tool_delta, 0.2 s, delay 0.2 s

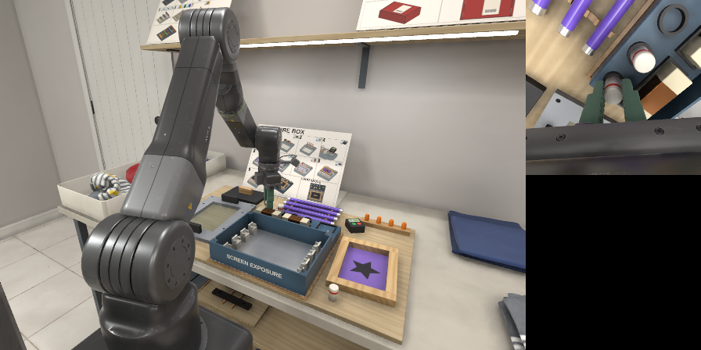R 20 416 857, -1 100 0, 27 0 -96, 19. Base. Camera 1286, 0 34 94, 100 0 0

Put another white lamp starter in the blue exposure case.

R499501515500500500491 B500500500
